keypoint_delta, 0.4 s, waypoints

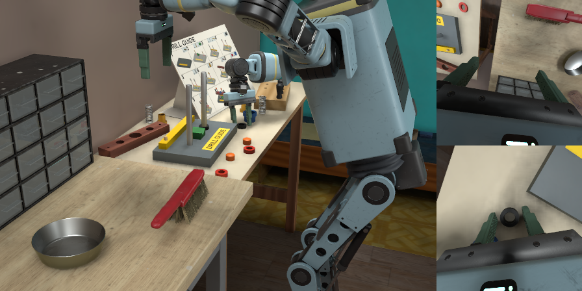R 89 769 1969, 10 96 -24, -91 0 -40, 48. L -151 382 1358, 0 100 0, -35 0 -94, 110. Base. Camera 786, 0 40 92, 100 0 0

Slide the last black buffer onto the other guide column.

R500500500495500498506500503
